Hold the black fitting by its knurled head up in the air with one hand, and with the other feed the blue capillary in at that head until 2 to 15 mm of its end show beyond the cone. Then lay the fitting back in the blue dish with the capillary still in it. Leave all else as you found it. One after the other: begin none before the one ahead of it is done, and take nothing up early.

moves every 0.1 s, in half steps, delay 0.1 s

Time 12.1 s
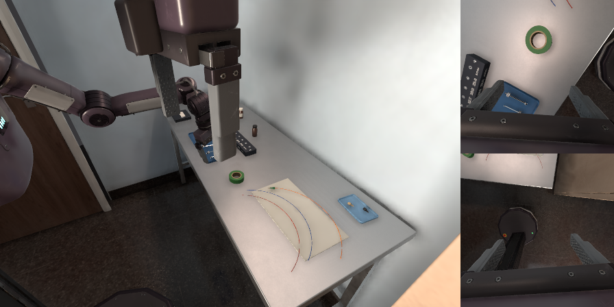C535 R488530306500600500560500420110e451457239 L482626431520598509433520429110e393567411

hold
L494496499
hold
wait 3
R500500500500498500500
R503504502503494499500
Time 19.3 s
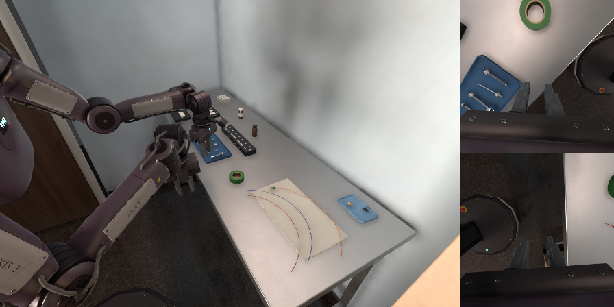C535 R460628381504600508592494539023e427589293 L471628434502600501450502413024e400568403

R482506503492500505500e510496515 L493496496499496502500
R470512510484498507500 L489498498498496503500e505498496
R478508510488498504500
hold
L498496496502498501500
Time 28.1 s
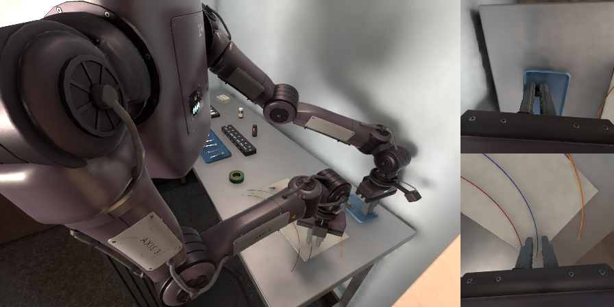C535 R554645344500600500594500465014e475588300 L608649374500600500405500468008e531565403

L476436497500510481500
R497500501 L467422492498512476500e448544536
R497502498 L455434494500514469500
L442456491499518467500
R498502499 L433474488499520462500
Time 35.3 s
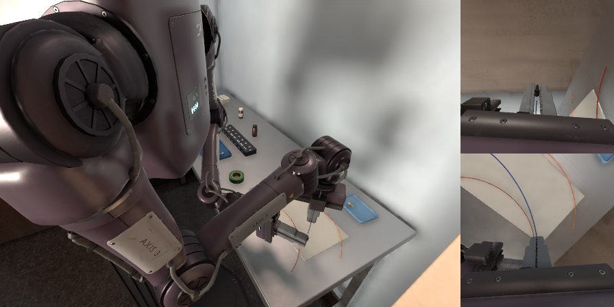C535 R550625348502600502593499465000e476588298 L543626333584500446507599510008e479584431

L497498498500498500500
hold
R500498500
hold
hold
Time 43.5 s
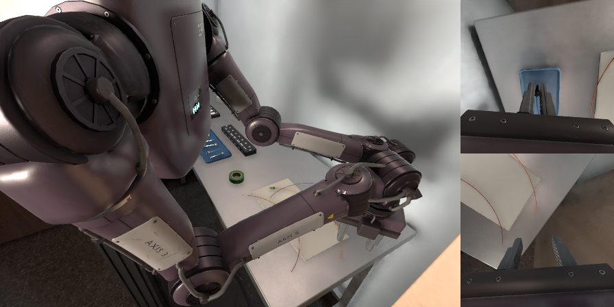C535 R568619328503600505591500458050e482587299 L607645373500600501402500480008e519574390

hold
R503500507499496495497 L498496499
R508504519499492483496 L495490497
R513506533500486469500 L491486495500502500500
R518508551501478456497 L491480492500504500500
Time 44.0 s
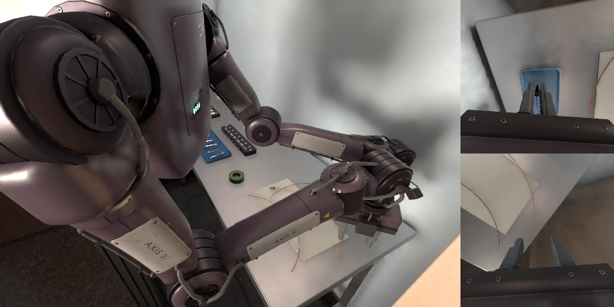C535 R570620330511599505592491461046e481587298 L607644373499600502402500480008e519574390

R522510560499474448500 L491478492500504500500
R525510564498472445497 L491478492500504500500
R525508564500472446500e501498444 L492480490500504500500
R524506566500472446497e512494449 L492478490500504500500
R524506566501472444500 L492478490500504500500
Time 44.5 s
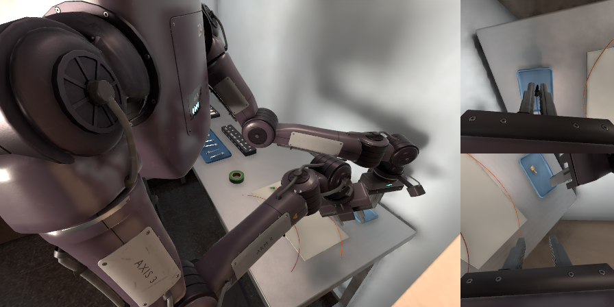C535 R577623349558580513581444487037e478587282 L605638370500600501401500485008e517576391

R521504566501472444497 L491480492500504500500
R519504565500472446500 L489480491500504500500
R519502565498472445497 L489478491500504500500
R518502567498474445500 L491478492500504500500
R520502568501474444497 L489480491500504500500
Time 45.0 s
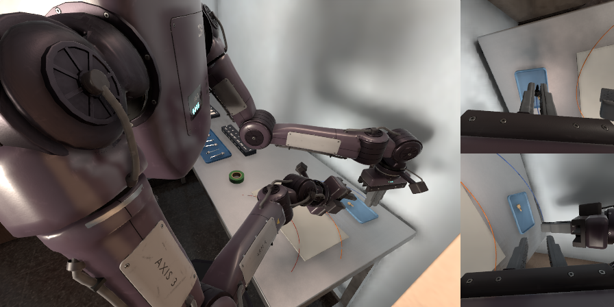C535 R583624365583548529549413503031e484585278 L603633368500600502401500488008e515577391

R527504563500476453500 L489480491500504500500
R536506552499484467497 L487480490500504500500
R537504539500490481500 L489482491
R529504522500496493497 L491486495500502500500
R518502509 L495490497
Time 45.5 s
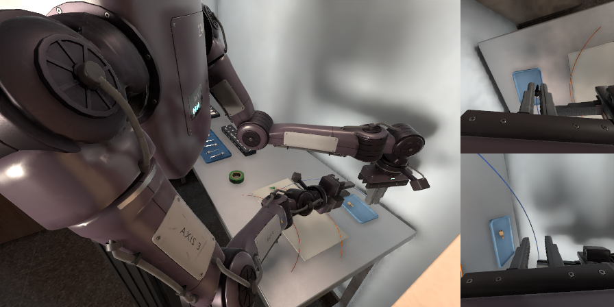C535 R592626380588520543518402509022e493583292 L600628366500600501400500491008e514578392

R506502501500500500497
hold
R498498499500500500497 L497498498
hold
R498498499500500500497
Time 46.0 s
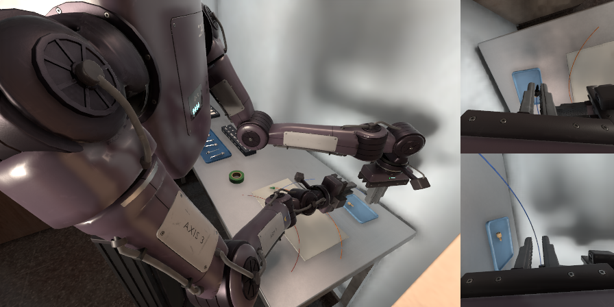C535 R593627380588521543518402509016e493583293 L600627365500600502400500492008e514579392

hold
R499498497498500499497
R503500499490502497500
R506504501484502492497
R508502502482502491500
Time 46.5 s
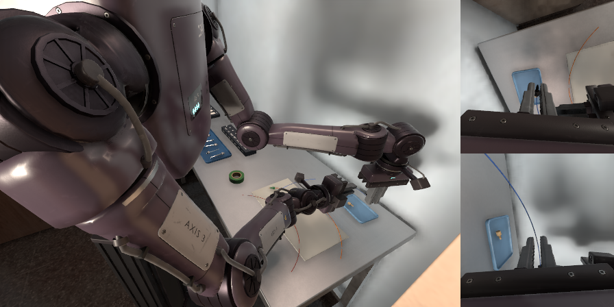C535 R594628380589521541516402515003e494582295 L600627365500600502400500492008e514579392

R510502503482502491505
R508502502490502494500
R506500501
R504498500
R502498501
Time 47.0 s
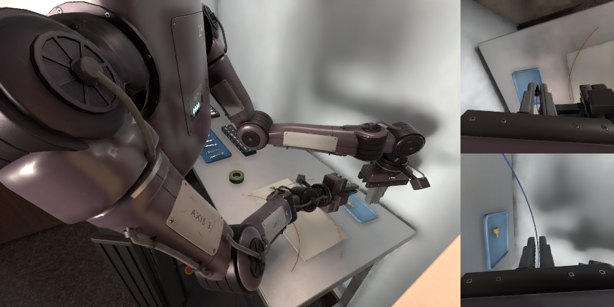C535 R597628381590520538512403523006e496581299 L600627366500600501400500492008e514579392

R500498500
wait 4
R498498499500500500497
hold
hold
hold
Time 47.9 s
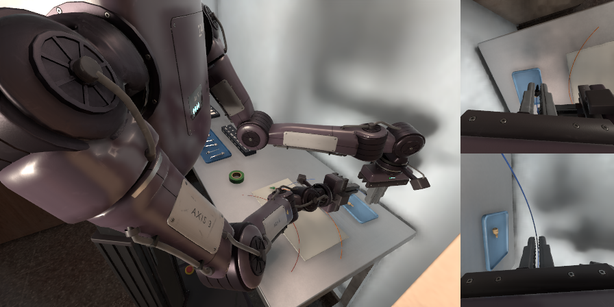C535 R597628382590520538512403523000e496581299 L600627366500600501400500492008e514579392

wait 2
R498498496
R499496495500502500500
R500496493500504500500
R501496491503506499500
R502498489503506499500
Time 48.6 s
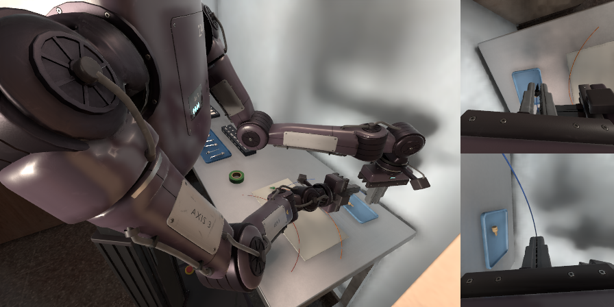C535 R597628380591520536513403523000e496581299 L600627365500600501400500492008e514579392

R502498489503506499500
R502496489503506499500
R501496491503506499500e506496506
R500498493502506501500e511494504
Re510494503
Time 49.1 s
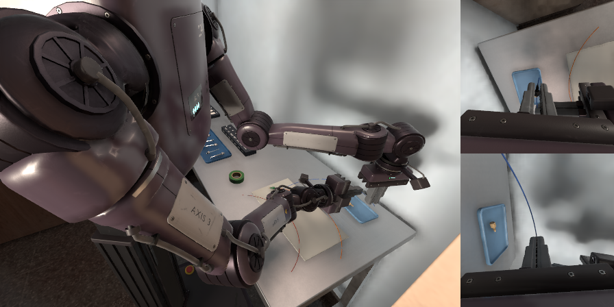C535 R598628378593519531514403519000e496581301 L600627366500600501400500492008e514579392

R499496497
hold
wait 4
R496498502500498500500
R495500504498496499500
hold
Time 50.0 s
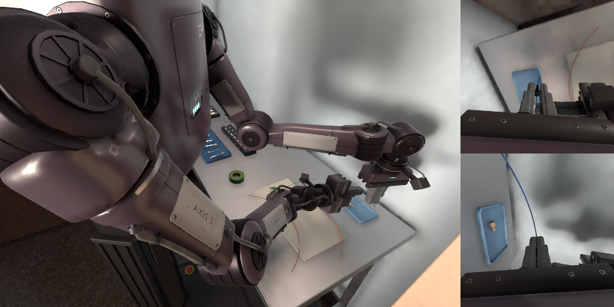C535 R598628378593520531514403519000e497580300 L600627366500600501400500492008e514579392

R496498502500498500500
R496498502500498500516
hold
hold
hold
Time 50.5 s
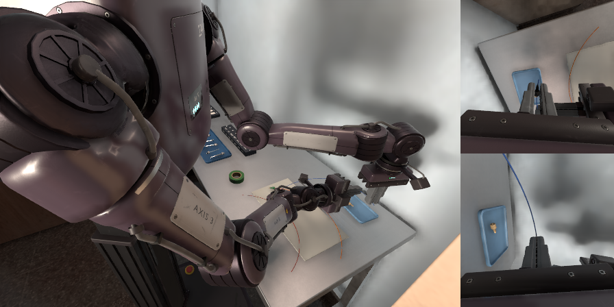C535 R598628379592520533513403520006e497580300 L600627366500600501400500492008e514579392

hold
hold
R497498498
R490496497
R479494492500500500505
R455486482
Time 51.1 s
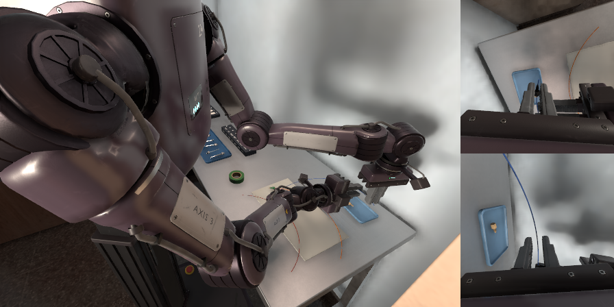C535 R597628379592520533514403520016e496581298 L600627366500600501400500492008e514579392

R433478476500500500513
R418472469
R415470467501500498504
R425476473
R446482481
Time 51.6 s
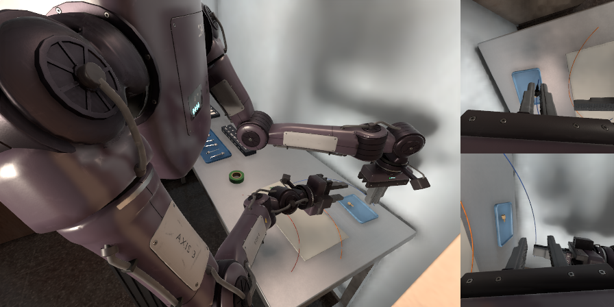C535 R578622372592520533514403520033e487585281 L600627365500600502400500492008e514579392

R473488491
hold
hold
hold
hold
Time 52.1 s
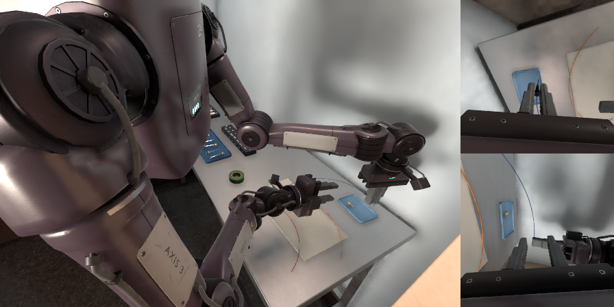C535 R573620370592520533514403520033e485585279 L600627365500600501400500492008e514578392

hold
hold
R497498501
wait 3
L502506504
L506516509500498500500
L512526514500494500500
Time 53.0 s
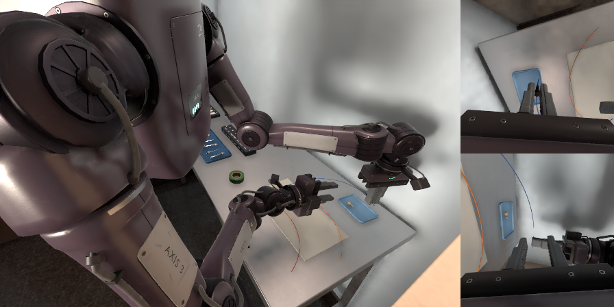C535 R573620370592520533513403520033e485585280 L601629366500600502400500491008e514578392

L516534519500492500500
L515540521498492499500
L514540520498492499500
L512540519501492498500
L510540518501492498500
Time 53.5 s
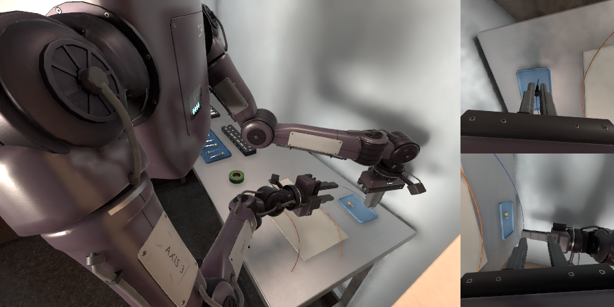C535 R573620370592520533513403520033e485585280 L605639371500600501401500484008e518576391

L506532513
L501524505500498500500
L499512502
hold
hold
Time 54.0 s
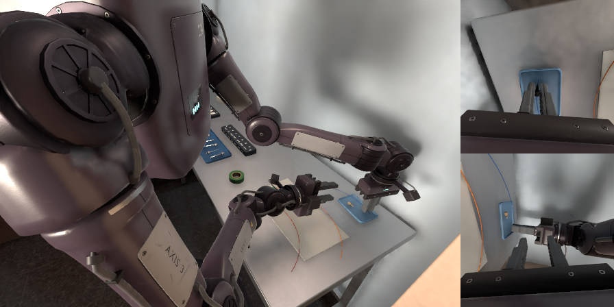C535 R573620370592520533513403520033e485585280 L607646374499600501402500481008e520574391

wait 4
L497496501
hold
L497498501
hold
hold
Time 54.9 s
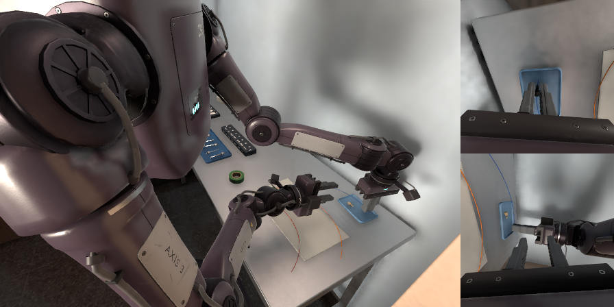C535 R573620370592520533513403520033e485585279 L607646374500600501402500481008e519574391

L498504499
L498510499
L498512499
L498512499
L498508499
L496504500500500500510
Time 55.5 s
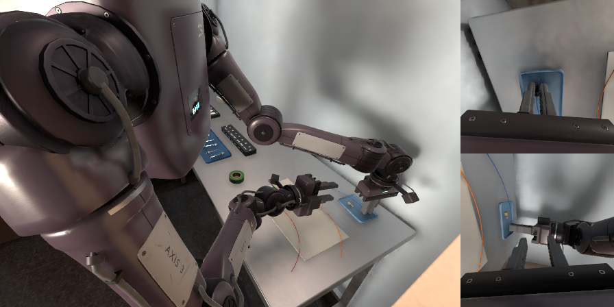C535 R573620370592520533513403520033e485585279 L607649374500600501402500481008e521573390

L496502500500500500506
hold
hold
hold
hold
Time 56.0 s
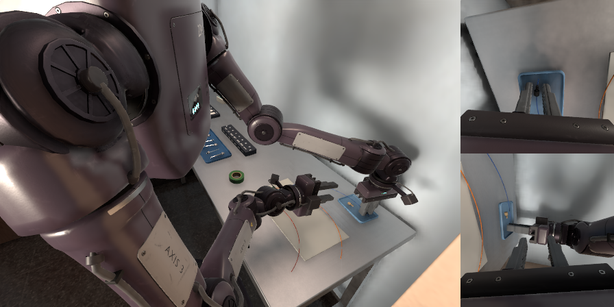C535 R573620370592520533513403520033e485585280 L607650374499600501402500481017e521573390

L498492499
L498474499
L497454501500500500519
L497426501
L497408501500500500530
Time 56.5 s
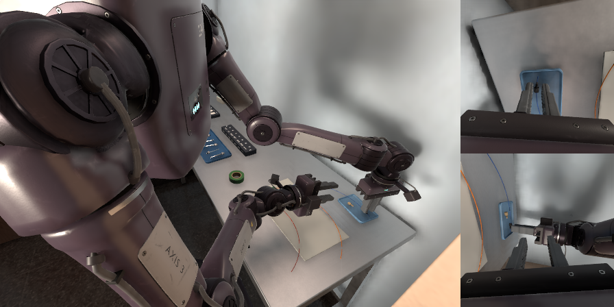C535 R573620370592520533513403520033e485585280 L607645373500600501402500481014e520574391

L497418501
L496442500
L498468499
hold
hold
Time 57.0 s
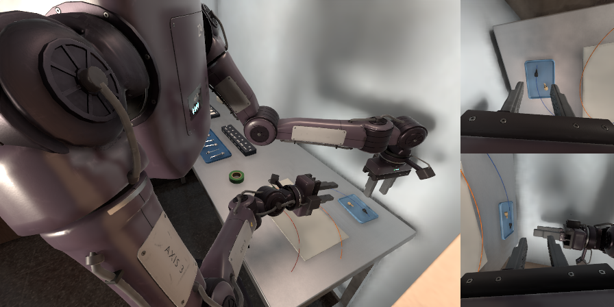C535 R573620370592520533513403520033e485585279 L607627374500600501402500481044e519575393

hold
L496498500
hold
hold
hold
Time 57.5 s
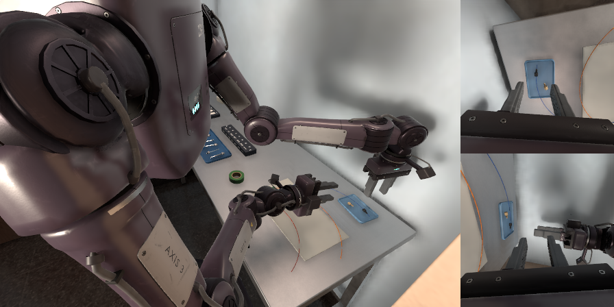C535 R573620370592520533513403520033e485585279 L607627374499600501402500481044e519575393

hold
hold
hold
hold
hold
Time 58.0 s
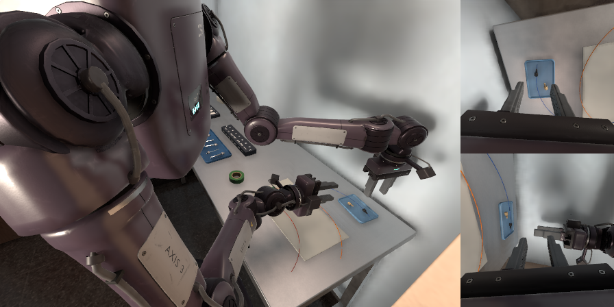C535 R573620370592520533513403520033e485585280 L607627374499600501402500481044e519575393

hold
